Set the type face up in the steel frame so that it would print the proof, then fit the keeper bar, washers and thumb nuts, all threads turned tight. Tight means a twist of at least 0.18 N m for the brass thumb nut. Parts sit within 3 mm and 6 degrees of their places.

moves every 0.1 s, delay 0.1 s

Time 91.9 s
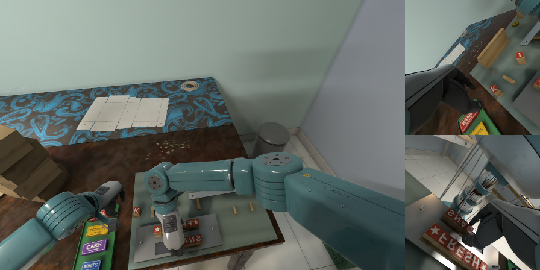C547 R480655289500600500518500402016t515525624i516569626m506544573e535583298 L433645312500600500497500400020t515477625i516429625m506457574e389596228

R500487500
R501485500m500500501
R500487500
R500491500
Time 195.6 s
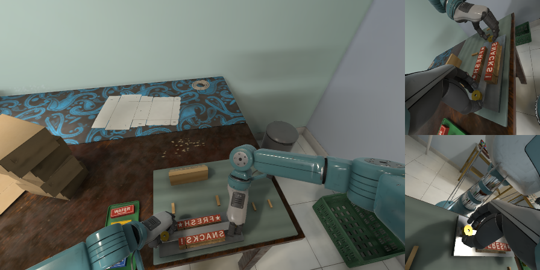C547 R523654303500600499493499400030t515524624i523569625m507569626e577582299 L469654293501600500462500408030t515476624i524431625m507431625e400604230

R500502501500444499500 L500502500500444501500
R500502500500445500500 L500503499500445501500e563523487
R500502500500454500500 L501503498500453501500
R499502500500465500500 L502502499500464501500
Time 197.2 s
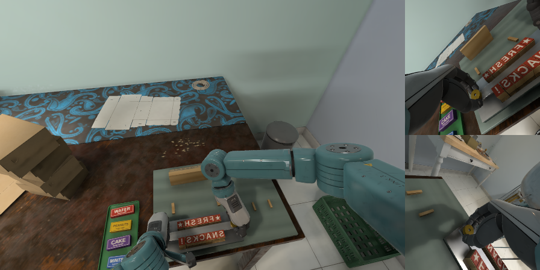C547 R523655303500600500531500405023t515527624i524564626m507565626e573581301 L469655293499600500501500400021t515472624i524436625m506436625e406608227

R500501500500555500500t501511498i499496499m499493498e540502484 L500500500499556499500e450463533
R501500500500555501500t502511497i499495498m499493497 L500500500499556499500t500488497i499506498m500507498
R501500500500554501500t502512496i499495498 L500500500499553499500
R501500500500552500500 L500500500499551499500
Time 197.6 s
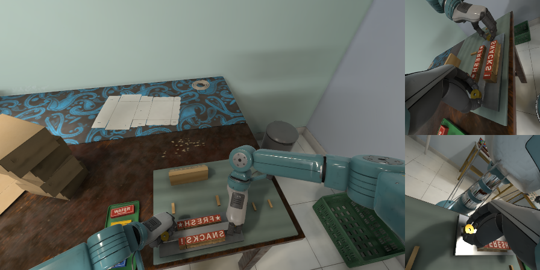C547 R523655303501600500453500412019t515529624i524564625m506564626e590582293 L469655293499600500428500431019t516471624i524436625m506436625e390592242

R500500500500549500500 L500500500499549500500
R500500500501547500500t501511497 L499500500499547500500
R500500499501546501500 L499500501499546500500
R500500499501546501500e524503470 L500500500499547500500
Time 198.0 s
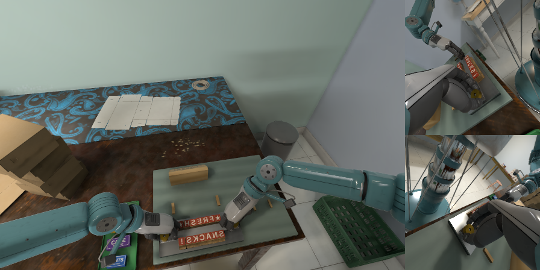C547 R523655303501600500407501464019t515530624i524564625m506564625e604582282 L469655293499600501400499493019t516470624i524436625m506436625e390580260

R500500500500546500500e518509466 L500500500499547500500
R500500499500546500500 L500500500499547500500
R500500499501546500500 L500500500499547500500
R499500499501548500500 L500500500500550500500
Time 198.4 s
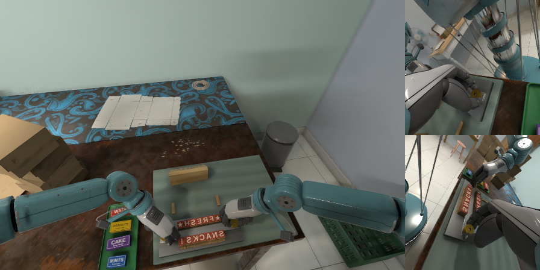C547 R523656303501600500407501537019t515530624i524564625m506564625e609587268 L469656294500600500423500564019t516470624i524436625m506436626e402579271

R499500500500552500500 L501500500500553501500
R500500500500556500500 L501500500500555501500
R500500500501557500500 L500500500500556501500t499489497e544493521
R500500500501557500500 L500500500500556500500
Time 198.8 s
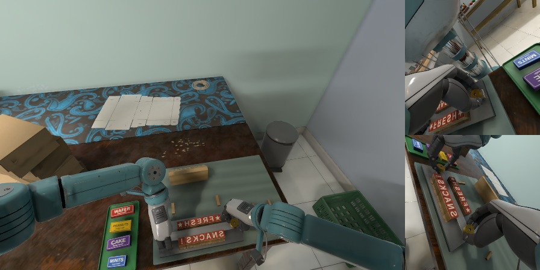C547 R523656303500600499451501587019t515529624i524564625m506564625e598603247 L469656294500600500481500598019t516470624i524436625m506436626e420578280

R500500500500556499500 L500500500500555501500
R500500500500549499500 L500500500500548501500e528492509
R500500500501538499500 L500500500500537500500
R500500500501523499500 L500500500500523500500
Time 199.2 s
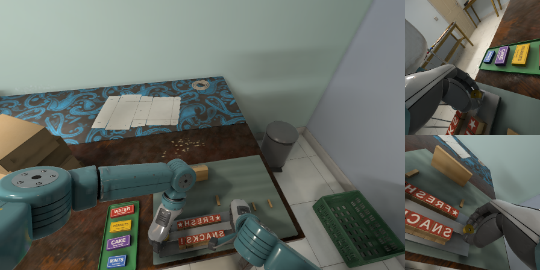C547 R523656303500600500524500597019t515529624i524564625m506563625e574613234 L469656294500600500552500585019t514470624i524436625m506436626e432575284

R500500500500510499500 L500500500500510500500
hold
hold
R500500500500497500500t500508498i500496499m500496498 L500500500500497500500t500492498i499504499m500505498
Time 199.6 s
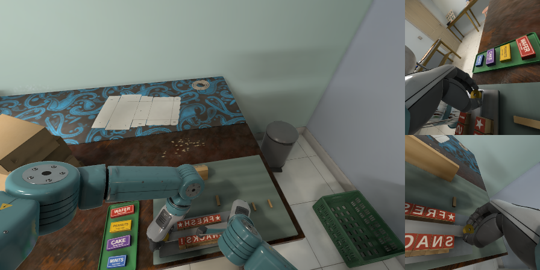C547 R523656303500600500538500593019t515529624i524564625m506563625e570614233 L469656294500600500564500577019t514471624i524437625m506436626e432574285

R500499500500493500500t500502500i500499500m500499500 L500500500500494500500t500498500i500501500m500501500
R500499500500485500500t500499500i500501500m500501500 L500499500500485500500t500501500i500499500m500499500
R500499500500475500500t500499500i500502500m500501500 L501499500500475500500t500501500i500498500m500499500
R500498500500461500500t499498500i500502500m500502500e550485519 L501498500500462500500t501502500i500498500m500498500
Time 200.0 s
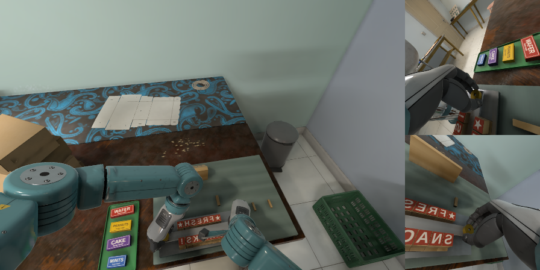C547 R523655303501600500523500597022t516528624i524565625m506564625e578613235 L469655294500600500552500586022t514472624i524436625m506434626e430575284

R500497501500450500500t499498500i500502500m500503500 L501498499500451500500t501502500i500497500m500498500e472505493
R500498500499445500500 L500498500500446500500t501503500i500497500m500497500
R499499500499444501500m500503500 L500499500500445499500i500498500m500497500
R499499499499444501500t500499500 L499500500500445499500m500498499e456506479
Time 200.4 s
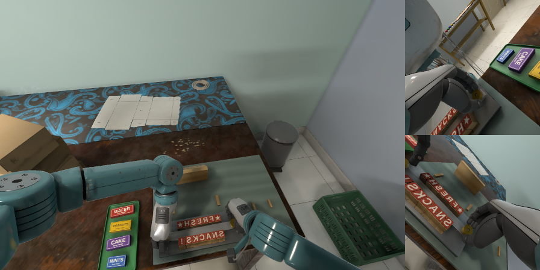C547 R523655303502600500454500589026t515526624i524567625m506567625e601600250 L469654293500600500484499599028t514475624i524432625m506432626e416578279

R500500499499445501500i500501500 L499500500500445500500i500499500
R501500500499448501500t500499500 L500500500500448500500
R501499502499452501500i500501500 L500501499500452499500e463502473
R501499502499452500500 L500500499500453499500
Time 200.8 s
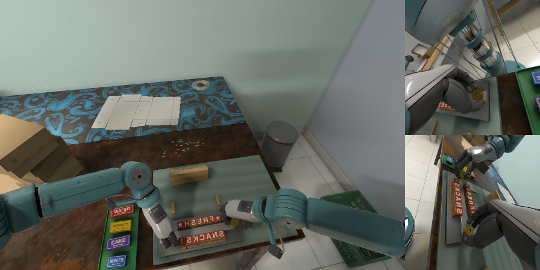C547 R523655303501600500405501531028t515525624i524568625m506569625e609585271 L469654294499600500419499559030t515475624i524431625m506430625e399580268

R500500501499451500500i500501500 L499500499500451500500
R499499500499450501500 L500500499500451500500e475509465
R499499500499451501500 L501500499501452499500e482518461
R499499500499452500500 L501500499500453499500
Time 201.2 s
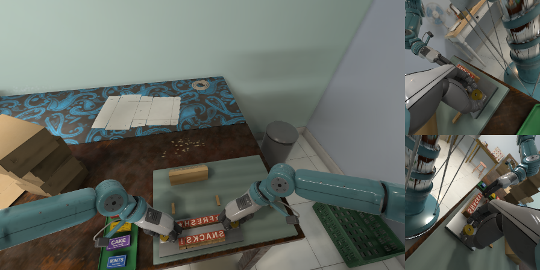C547 R523655303501600500408501462029t515525624i524569625m506569625e601582284 L469655293499600500400499492030t515476624i524431625m506430625e389583255

R499500500500452500500 L501500499500452499500
R499500501500450500500 L501500500500450500500
R500500500500448499500e458498526 L500500500501448500500
R499500500500446499500 L500500501501445501500
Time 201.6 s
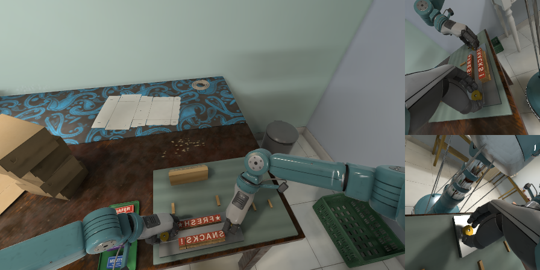C547 R523655303500600500455500411029t515525624i524569625m506569625e586583295 L469654293500600499429500430030t515476624i524431625m506430625e392596237

R499500500500445499500e457493523 L500501501501444501500
R500501500500444499500 L500501500500443500500
R501502501500444500500 L499502500500443500500
R500502501500445500500e469494510 L500503499500444501500
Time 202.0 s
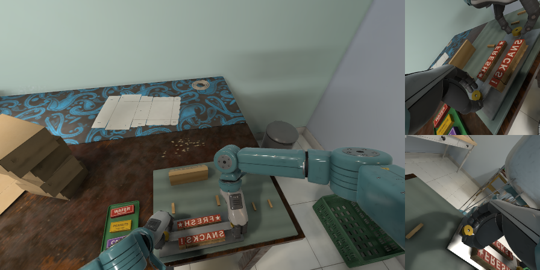C547 R523655303500600500534500406029t515525624i524569625m506569625e570580302 L469654294501600500502500400030t515476624i524431625m506430625e413611224

R499502501500454500500 L501503499500453502500
R499502500500465499500 L501502499499465501500
R500501499500480499500 L501502499499480501500
R500500500 L501501499500492501500
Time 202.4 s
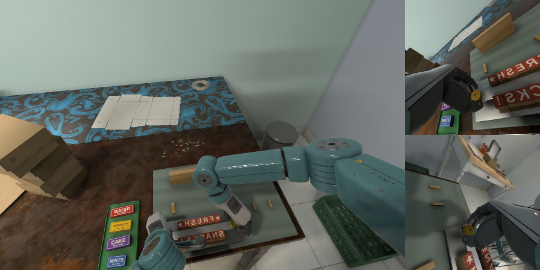C547 R523655303501600500582499442029t515525624i524569625m506569625e562579304 L469655293501600500559500419030t515476624i524431625m506430625e431615222

hold
hold
hold
R500500500500502501500t500504500i500497500m500495500 L501500500500503500500t501495500i500504500m500504500
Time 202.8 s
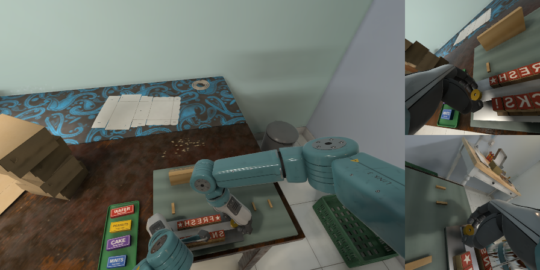C547 R523655303501600500583499444029t515525624i524569625m506569625e562578304 L469655293500600501562500422030t515476624i524431625m506430625e432615222

R500500500500506501500t500505500i500491500 L501500500500506500500
R500500499500515500500i500496500m500495500 L500499500499514500500t500495500i500505500m500504500e481497503
R500500500500525500500t500499500i500496500 L499500500499525500500t500501500i500505500m500504500
R500500500500538500500t501503499i499500500m500498499 L499500500500539500500t500501500i500505500m500499500
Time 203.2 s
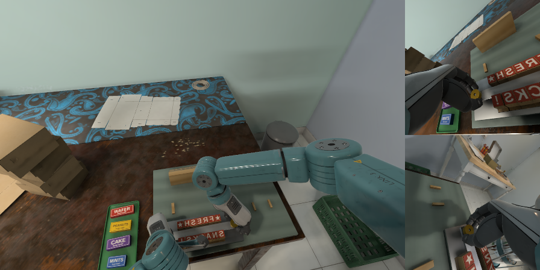C547 R523655303500600500570500428022t514527625i524564625m506564626e564579304 L469655293500600500544500410022t515472625i524436625m506435625e425614223

R500500500500549500500t501508498i499497499m500496498 L500500500500549500500t500497499i499500500m500500499e442482509
R500500500500554500500t501512497i499495498m500495497 L500500500500554499500t500490498i499502499m500502499
R500500500500555500500m500495498e537502488 L499501500499556499500t501486496i499505498m500506498
R500500500500555500500 L499500500499556499500t500486496
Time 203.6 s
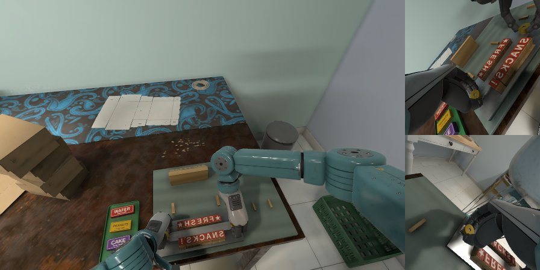C547 R523656303500600500502500400020t514529624i524563625m506563625e577582300 L469656293499600500470500404020t516471624i524436625m506435625e401604229

R500500500500555500500t502512497i499495499m500495498 L500500500500555500500i499506498
R501500500500553501500 L500500500500553499500
R501500500500551501500 L500500500499552499500t500488497
R501500500500549500500e537495476 L499500501499549499500
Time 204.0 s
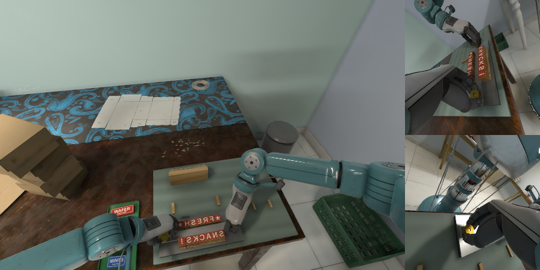C547 R523656303500600500425500434019t514529624i524564625m506564625e594582290 L469656293499600500408500461019t515470624i524437625m506435625e388589246

R501500500500548500500 L499500502499547500500
R500500500501546500500 L499500502499546500500
R500500500500545500500e523505470 L500500501499546500500
R500500500500544501500e518511465 L501500501500545500500
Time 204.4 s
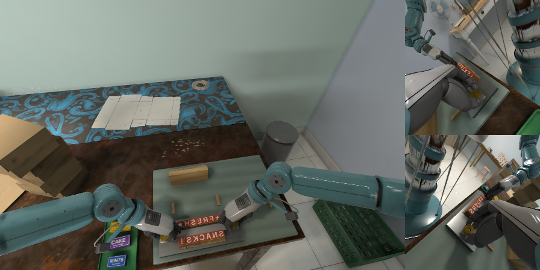C547 R523656303501600500400501496019t515529624i524564625m506564625e606582280 L469656293500600500403500526019t517469624i524436625m506435625e393580262

R500501499500545500500 L501500501500546500500
R500500499500546500500 L501500500499547500500t498489497m500506498
R499500499500548500500 L501500500499549500500
R499501499501552500500 L501500500500552501500
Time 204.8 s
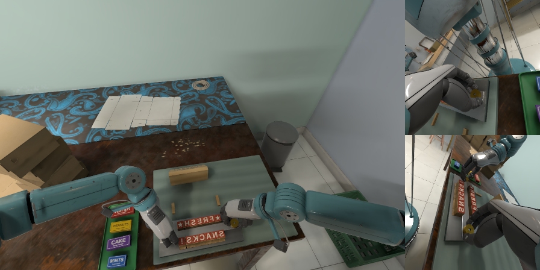C547 R523656303500600499414501551019t514529624i524564625m506564625e608590264 L469656293501600500435500576019t516470624i524436625m506435625e406580273

R500500500501555500500 L501500500500555501500
R500500500501557500500 L501500500500557501500e546492522
R500500500500557499500 L501500500500557501500
R500500500500557499500 L501500500500556501500
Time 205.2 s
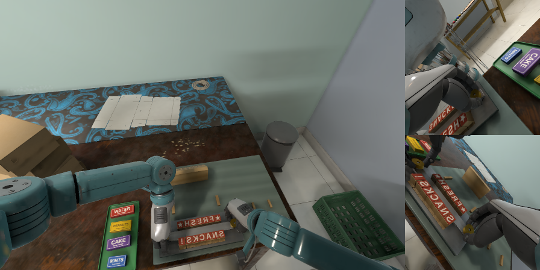C547 R523656303499600500478500597019t515529624i524564625m506564625e593606243 L469656294501600501509499600019t516470624i524436625m506435625e423577282

R500500500500550499500 L501499499500550501500
R500500500500539499500 L501499499500539501500e520493507
R500500500500525499500 L501500499500525501500
L501500499500512501500
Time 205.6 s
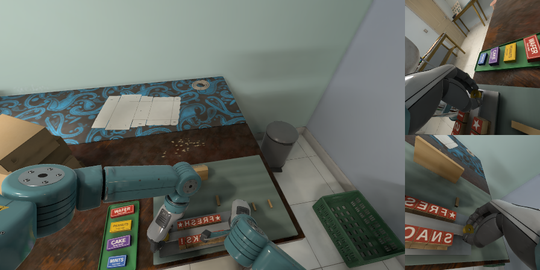C547 R523656303500600500535500594019t515529624i524564625m506563625e572614234 L469656294500600500562499578019t515470624i524437625m506436625e432575284

hold
R500500500500500500500
hold
Rt500509498m500496499 L500499500500499500500t499491497i500503499m500504498
R500500500500497500500t500503500i500498500m500499500 L500499500500497500500t500497500i500501500m500501500
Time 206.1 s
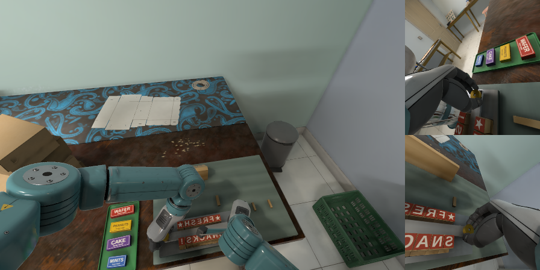C547 R523656303500600500537500593019t515529624i524564625m506563625e571614233 L469656294500600500564500577019t515470624i524437625m506436625e433575284

R500500500500494500500t500499500i500501500m500501500 L500499500500494500500t500501500i500499500m500499500
R500499500500485500500t500499500i500502500 L500499499500486500500t500501500i500499500m500499500
R500499500500475500500t500498500i500502500m500502500e533492510 L500499499500476500500t500502500i500498500m500498500
R500498500500462500500t500498500i500503500m500503500 L500499500500462500500t500502500i500497500m500498500
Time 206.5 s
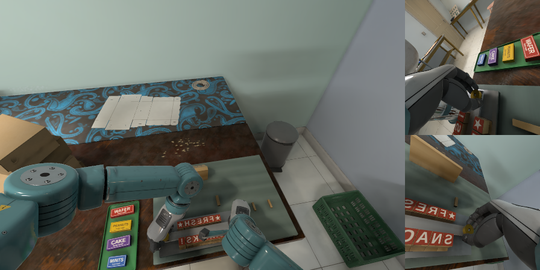C547 R523656303500600500523500597023t515527624i524565625m506565625e579612236 L469656293500600500552500585023t515473625i524435625m506434625e430576284

R500498500500451500500t500497500m500503500 L500498500500451500500t500502500m500498500
R499498500500445500500e561467540 L500498500500445500500t500502500e464505489
R499499500500444501500t500499500i500502500m500502500 L500499500500444500500i500499500m500499500
R500500499499444501500 L500500500500445499500i500499500
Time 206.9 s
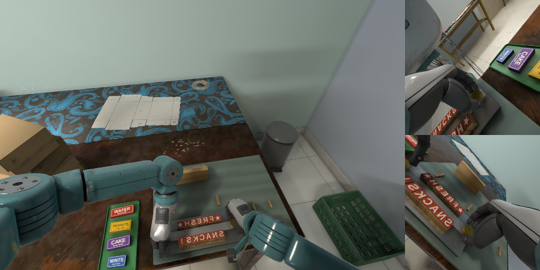C547 R523655303501600501454500589028t515524624i524568625m506568625e602600251 L469655293499600500483499599028t515475625i524432625m506432625e416578279

R500500499499445500500 L500500500500446499500i500499500m500499500e455505475
R501499501499448500500 L499500500500448499500i500499500
R501499502499452501500 L500500500500452500500
R501499502499453501500 L500500499500453500500
